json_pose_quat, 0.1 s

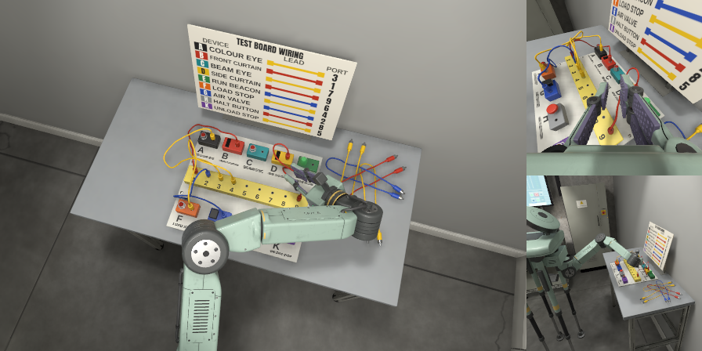R 804 17 1024, 32 81 -50, 93 -36 1, 19. Base. Camera 444 -62 2020, 31 15 -94, 42 -91 -1
{"arm": {"position": [0.804, 0.017, 1.024], "rotation": [0.280, -0.714, -0.490, -0.414], "gripper": 0.019}, "base": [0.000, 0.000, 0.000]}

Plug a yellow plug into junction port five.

{"arm": {"position": [0.812, 0.012, 1.024], "rotation": [0.294, -0.731, -0.465, -0.403], "gripper": 0.024}}
